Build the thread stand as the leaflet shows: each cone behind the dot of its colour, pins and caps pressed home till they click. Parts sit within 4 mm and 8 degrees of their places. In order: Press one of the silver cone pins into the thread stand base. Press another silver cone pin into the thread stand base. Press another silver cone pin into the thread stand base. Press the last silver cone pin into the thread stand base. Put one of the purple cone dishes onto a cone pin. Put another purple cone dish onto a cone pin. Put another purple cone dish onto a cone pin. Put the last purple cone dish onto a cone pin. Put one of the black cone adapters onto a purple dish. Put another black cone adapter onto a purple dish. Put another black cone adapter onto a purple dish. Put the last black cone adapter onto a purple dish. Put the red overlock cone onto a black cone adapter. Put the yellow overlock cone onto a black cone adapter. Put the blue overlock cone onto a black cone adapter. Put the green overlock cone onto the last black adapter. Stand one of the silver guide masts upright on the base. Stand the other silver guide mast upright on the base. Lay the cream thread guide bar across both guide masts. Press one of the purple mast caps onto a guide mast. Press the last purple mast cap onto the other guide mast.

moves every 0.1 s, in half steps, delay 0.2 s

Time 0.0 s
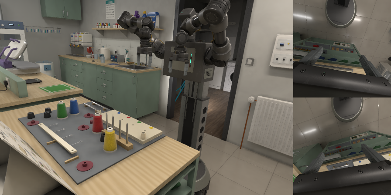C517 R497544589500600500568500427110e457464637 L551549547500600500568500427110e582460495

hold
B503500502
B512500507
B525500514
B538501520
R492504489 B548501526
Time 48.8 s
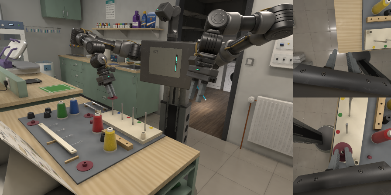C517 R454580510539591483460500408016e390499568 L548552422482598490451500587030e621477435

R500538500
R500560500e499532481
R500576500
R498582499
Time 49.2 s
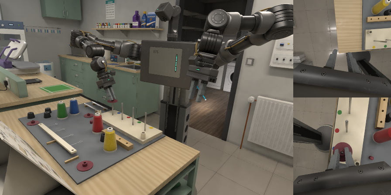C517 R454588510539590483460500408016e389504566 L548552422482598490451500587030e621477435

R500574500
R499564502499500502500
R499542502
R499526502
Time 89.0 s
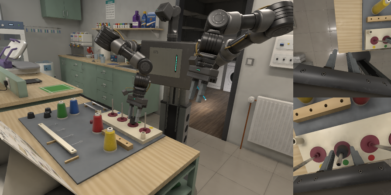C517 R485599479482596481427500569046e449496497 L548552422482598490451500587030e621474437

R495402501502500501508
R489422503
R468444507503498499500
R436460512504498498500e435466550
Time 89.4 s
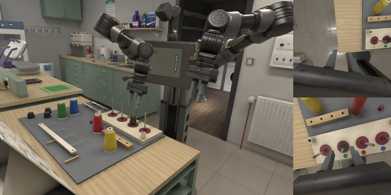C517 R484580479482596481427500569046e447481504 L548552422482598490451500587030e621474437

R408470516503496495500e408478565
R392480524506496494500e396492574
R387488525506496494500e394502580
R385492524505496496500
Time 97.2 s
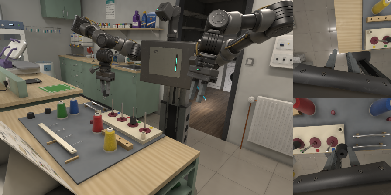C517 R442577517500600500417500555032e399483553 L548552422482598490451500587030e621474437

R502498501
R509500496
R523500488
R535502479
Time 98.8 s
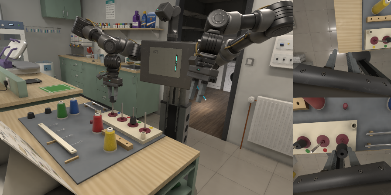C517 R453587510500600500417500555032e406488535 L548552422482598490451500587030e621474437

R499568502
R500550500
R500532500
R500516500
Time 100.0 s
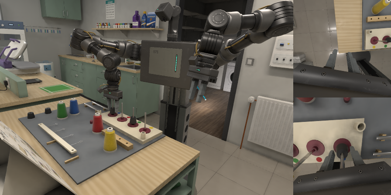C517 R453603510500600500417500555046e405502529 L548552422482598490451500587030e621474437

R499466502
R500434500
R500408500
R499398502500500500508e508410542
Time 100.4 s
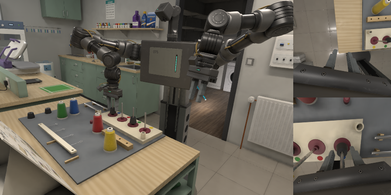C517 R453596510500600500417500555046e405496531 L548552422482598490451500587030e621474437

R492414502
R476436502
R441460506503502499500
R410474508501504498500
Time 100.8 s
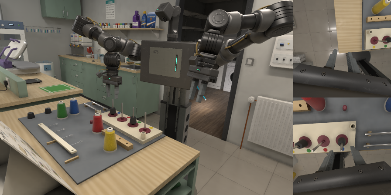C517 R451578510499600499417500555054e405482541 L548552422482598490451500587030e621474437

R390486511500506500500
R384496514500506500500e463516585
R382502513500506500500e470520577
R383506511499506502500e475522568
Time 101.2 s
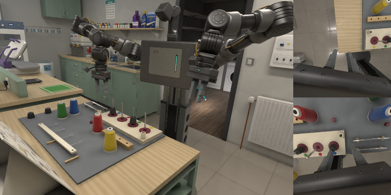C517 R431575513500600500419500558054e397484559 L548552422482598490451500587030e621474437

R383510511501506503500e480524555
R381512510501506503500e483524546
R381516510500506500500e487524534
R380520512499506502500e490522526
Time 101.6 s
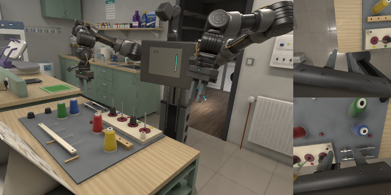C517 R407576515500600500421500561054e392488571 L548552422482598490451500587030e621474437

R380522512501506503500
R383524511501506503500
R386530511501506503500
R387534509499506502500
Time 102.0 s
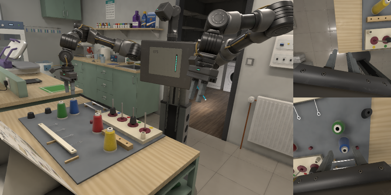C517 R383581517501600500424501565054e390493575 L548552422482598490451500587030e621474437

R387540509
R394542508501504503500
R415542507501504503500
R443536502
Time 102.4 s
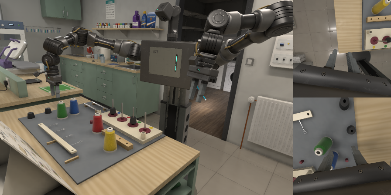C517 R360588520501600500426501567054e389499570 L548552422482598490451500587030e621474437

R467528502500502504500e496534486
R481522501
R487522502
R491520500500500500500
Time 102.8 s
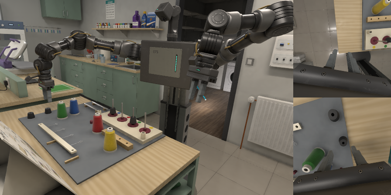C517 R352594521500600500427500569054e389505566 L548552422482598490451500587030e621474437

R497512498
hold
hold
R500500500
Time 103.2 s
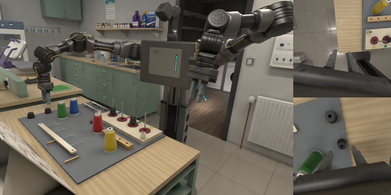C517 R351597520500600500427500569054e389507564 L548552422482598490451500587030e621474437

hold
R500514500
R500538500
R500556500e496546495
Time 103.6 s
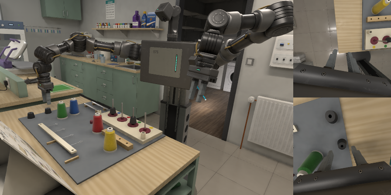C517 R351598520500600500427500569054e389508564 L548552422482598490451500587030e621474437

R500558500e494550499
R499546502
R499532502
R500516500
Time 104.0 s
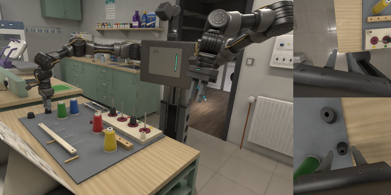C517 R350609520500600500427500569054e388516563 L548552422482598490451500587030e621474436

hold
hold
hold
R500500500500500500460
R500500500500500500460
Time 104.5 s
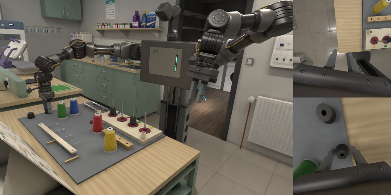C517 R350611520500600500427500569054e388518563 L548552422482598490451500587030e621474437

R500498500500500500460
R502498501500500500464
hold
R500500500
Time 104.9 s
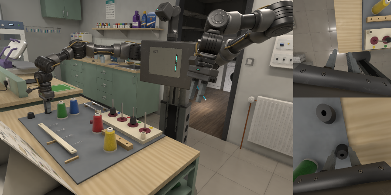C517 R350611520500600500427500569034e388517563 L548552422482598490451500587030e621474437

hold
hold
hold
R504474500
R507450500
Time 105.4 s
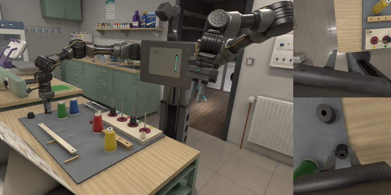C517 R350611520500600500427500569034e388518563 L548552422482598490451500587030e621474437

R508444498
R512458500
R513470498
R511476497
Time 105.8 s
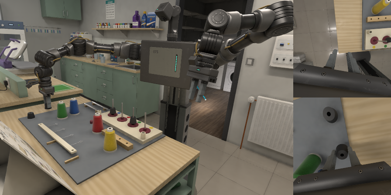C517 R352602520500600500427500569034e388512565 L548552422482598490451500587030e621474437

R523468497
R538452494
R563440490
R581438487e504456525
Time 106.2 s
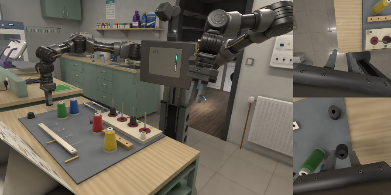C517 R357595519500600500427500569034e388508569 L548552422482598490451500587030e621474437

R594442485e507450520
R599452483e509450512
R606460484e510456503
R608468484e509466496
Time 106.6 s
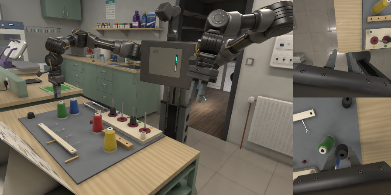C517 R375583516499600500427499569034e389499573 L548552422482598490451500587030e621474437

R611472483e512464486
R611476483e516460477
R611480483e515464469
R612484481e515474462
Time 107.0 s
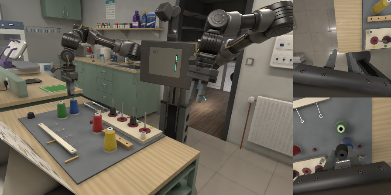C517 R396577513499600500427499569034e392491571 L548552422482598490451500587030e621474437

R612488481e518478453
R612490481e520478445
R615492480e525478436
R615494480e529480429
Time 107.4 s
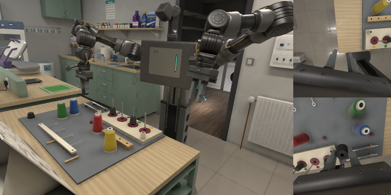C517 R419574509499600500427499569034e395486562 L548552422482598490451500587030e621474437

R614498482e536482424
R614502482e543482416
R614506482
R612508481
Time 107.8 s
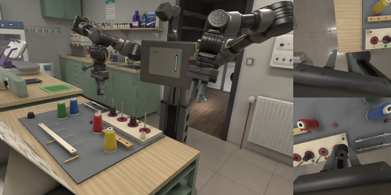C517 R442574506499600500427499569034e403481546 L548552422482598490451500587030e621474437

R598510485
R580512488
R551514492
R528512495
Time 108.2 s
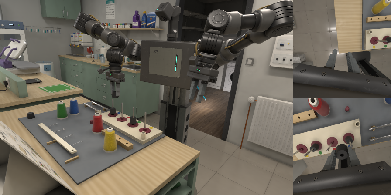C517 R462575502499600500427499569034e414480530 L548552422482598490451500587030e621474437

R510508499
R503502499
hold
hold
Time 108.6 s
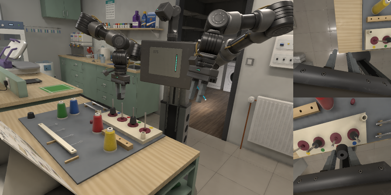C517 R465577502500600500427500569034e416482526 L548552422482598490451500587030e621474437

hold
R506500485
R512502470e520498481
R516504463e523500476
R514506467e519502479
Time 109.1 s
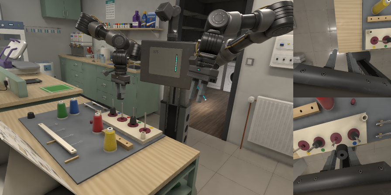C517 R466577500500600500427500569034e418482524 L548552422482598490451500587030e621474437

R510508478
R502512492
R498514499
R499518502
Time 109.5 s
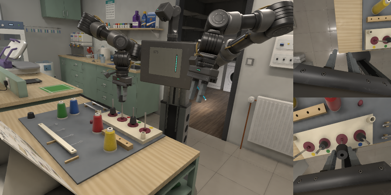C517 R469579494500600500427500569034e421483520 L548552422482598490451500587030e621474437

R500526500
R502538501
R502558501
R502574501
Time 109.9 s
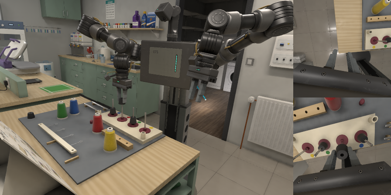C517 R469583494500600500427500569034e420487518 L548552422482598490451500587030e621474437

R499576502
R500564500
R500544500
R502526501
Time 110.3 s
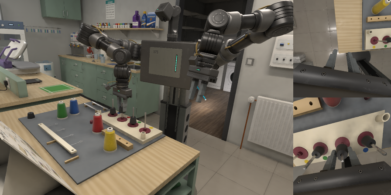C517 R469598494500600501427500569034e420500514 L548552422482598490451500587030e621474437

R501512503
hold
hold
R500502500500500500514
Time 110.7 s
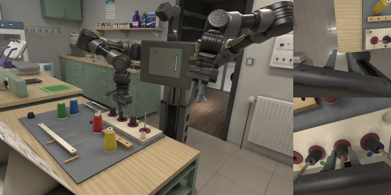C517 R469603494500600500427500569034e420503513 L548552422482598490451500587030e621474437

R500502500500500500512
hold
hold
R499482502e502478504
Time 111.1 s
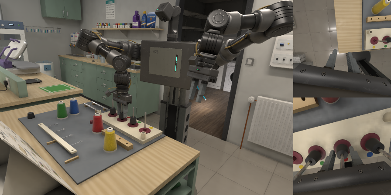C517 R469603494500600500427500569048e420503513 L548552422482598490451500587030e621474437

R499450502
R500418500
R500400500
R496404500500500500508
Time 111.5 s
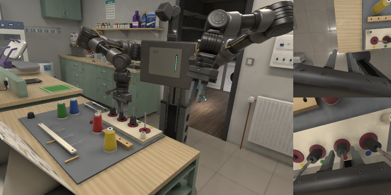C517 R469597494500600500427500569046e420495515 L548552422482598490451500587030e621474437

R487428502
R462452501499500502500
R429472503498500503500e464476555
R401484503496500502500e449488570
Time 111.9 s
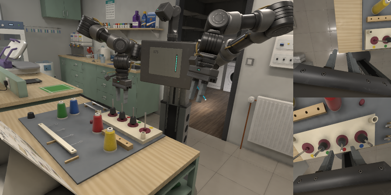C517 R467579495500600499427500569054e418483523 L548552422482598490451500587030e621474437

R386492506495500504500
R379500507495500504500
R379504507494500506500
R380508505
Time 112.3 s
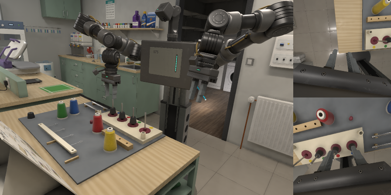C517 R447576495497600497427500569054e407483538 L548552422482598490451500587030e621474437

R380510505496500507500e462516566
R380512505496500507500e468516560
R380512505494500506500e472518558
R380514505494500506500
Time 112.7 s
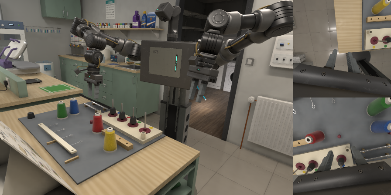C517 R422578496494600494427500568054e398487552 L548552422482598490451500587030e621474437

R380516505494500506500
R382516504494500506500
R383516502494500506500
R382520504494502506500
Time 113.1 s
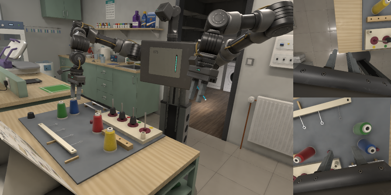C517 R398581498491599490427500568054e393492562 L548552422482598490451500587030e621474437

R381520503494502506500e486536517
R382522504494500506500
R381524503494500506500
R383526502493500508500e493538492
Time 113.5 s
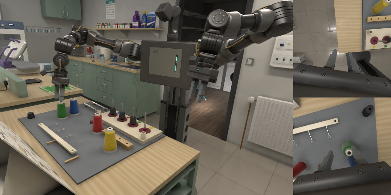C517 R373585499488598487427500569054e390499565 L548552422482598490451500587030e621474437

R383528502493500508500e496542484
R395530502494500506500
R409530501497500505500
R434526499497500505500e504538465
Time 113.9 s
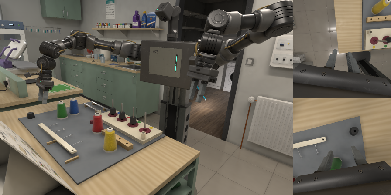C517 R350590500485597483427500569054e390506562 L548552422482598490451500587030e621474437

R458518497e502530480
R477516496
R486514497
R491512500499500502500
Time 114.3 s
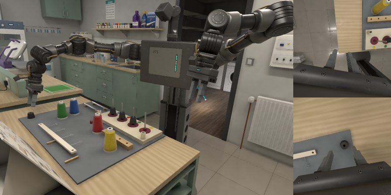C517 R337595500483597482427500569054e390512556 L548552422482598490451500587030e621475437

hold
R498502499
hold
hold
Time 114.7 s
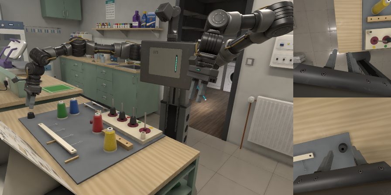C517 R335597500482597481427500569054e391514556 L548552422482598490451500587030e621475437

R500526500
R500550500
R502562501
R500552500
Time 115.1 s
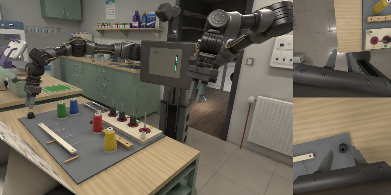C517 R335600500482597482427500569054e391517555 L548552422482598490451500587030e621475437

R500538500
R500522500
R501510498
hold
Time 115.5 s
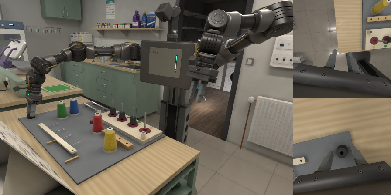C517 R335610500482597482427500569054e391522553 L548552422482598490451500587030e621475437

hold
R500500500500500500460
R500498500500500500460
R502498501500500500460
